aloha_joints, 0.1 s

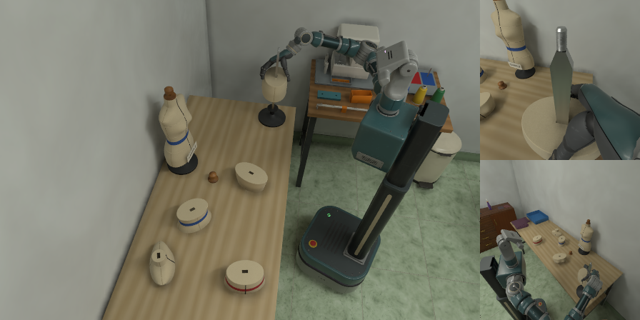R joints 83 56 -68 94 106 -63 28, 571 -119 1060, -25 54 -81, 93 35 -6, 96, tips 2 -12 121, 21 105 122, 2 111 122, -15 111 118, -29 119 90. Torso joints 647. Base. Camera -13 1107 2113, 34 -53 -78, -84 -54 0
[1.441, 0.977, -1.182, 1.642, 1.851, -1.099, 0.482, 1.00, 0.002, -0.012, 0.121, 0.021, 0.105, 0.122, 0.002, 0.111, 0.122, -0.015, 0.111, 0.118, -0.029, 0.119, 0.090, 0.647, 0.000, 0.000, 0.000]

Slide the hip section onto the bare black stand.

[1.333, 0.993, -1.197, 1.668, 1.815, -1.007, 0.440, 0.94, 0.000, 0.025, 0.126, 0.020, 0.091, 0.124, 0.003, 0.095, 0.123, -0.013, 0.093, 0.121, -0.029, 0.119, 0.091, 0.647, 0.000, 0.000, 0.000]
